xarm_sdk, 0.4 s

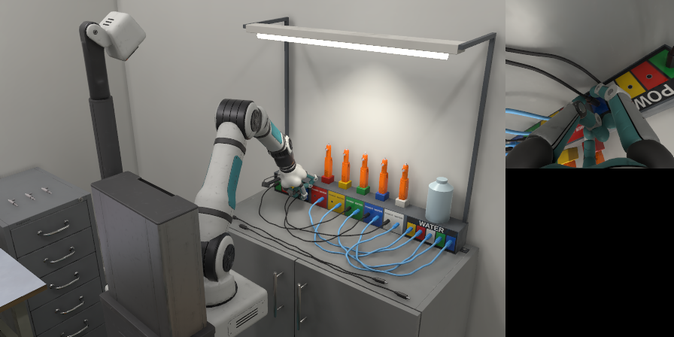R 699 254 40, 45 3 -89, 89 6 45, 39, tips 0 28 100, 13 -4 147, 16 22 108, -16 22 108, -13 -4 146. Base. Camera -586 -856 875, 63 67 -39, 72 -70 -3
arm.set_servo_cartesian([698.6, 254.0, 40.2, 153.2, -0.2, 93.8])
arm.set_gripper_position(209)
arm.move_thumb(0.0, 28.3, 100.3)
arm.move_index(13.1, -4.1, 147.4)
arm.move_middle(16.1, 21.6, 108.1)
arm.move_ring(-16.1, 21.8, 108.0)
arm.move_little(-13.4, -4.4, 146.5)
base.move(0.0, 0.0, 0.0)

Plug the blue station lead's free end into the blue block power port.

arm.set_servo_cartesian([699.1, 253.9, 39.8, 153.1, -0.1, 93.7])
arm.move_thumb(0.0, 28.1, 99.7)
arm.move_index(-7.7, 2.4, 132.8)
arm.move_middle(16.2, 21.7, 108.8)
arm.move_ring(-16.2, 22.0, 108.1)
arm.move_little(15.1, 5.4, 124.8)
base.move(0.0, 0.1, 0.0)
